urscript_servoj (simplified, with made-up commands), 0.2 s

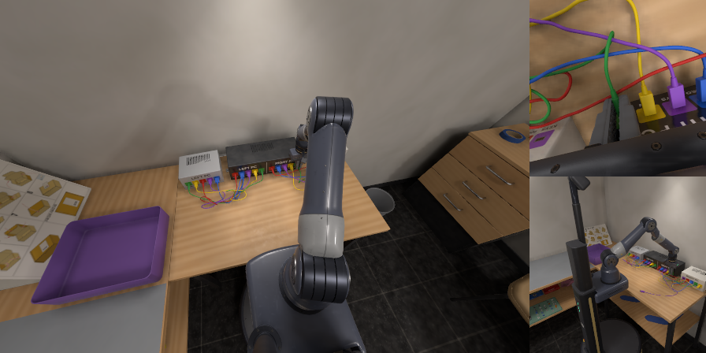R joints 17 61 69 0 51 -18, 580 -161 53, 0 0 -100, -2 100 0, 7. Torso joints 552. Base. Head -12 53. Camera 14 138 770, 59 -12 -80, -20 -98 0
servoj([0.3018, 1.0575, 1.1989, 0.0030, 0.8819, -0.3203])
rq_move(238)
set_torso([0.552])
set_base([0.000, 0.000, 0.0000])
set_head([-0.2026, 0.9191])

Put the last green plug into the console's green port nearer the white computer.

servoj([0.2977, 1.0662, 1.1774, 0.0063, 0.8841, -0.3180])
rq_move(255)
